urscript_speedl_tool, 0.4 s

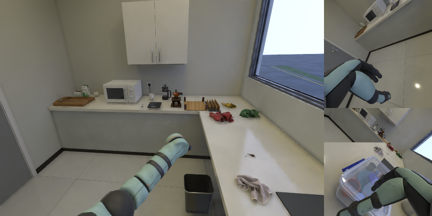R 544 596 -43, -8 98 16, 6 -15 99, 60, tips 44 -24 93, 18 47 105, 4 50 101. L -5 525 582, 0 100 2, 65 2 -76, 34, tips 13 -16 105, 18 -63 106, 3 -62 105. Base. Camera 1482, -1 37 93, 100 2 0

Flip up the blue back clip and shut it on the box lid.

speedl(in_tool([0.000, 0.001, 0.000, 0.00, 0.00, 0.00]), a=5) # right
rq_move(104) # right
set_thumb([0.028, 0.004, -0.013]) # right
set_index([0.000, -0.012, -0.009]) # right
set_middle([0.000, -0.026, -0.010]) # right
speedl(in_tool([0.001, -0.002, 0.002, 0.00, 0.00, 0.00]), a=5) # left
rq_move(146) # left
set_thumb([0.000, 0.000, 0.000]) # left
set_index([0.000, 0.000, 0.000]) # left
set_middle([0.000, 0.000, 0.000]) # left
set_base([-0.014, -0.007, 0.095])
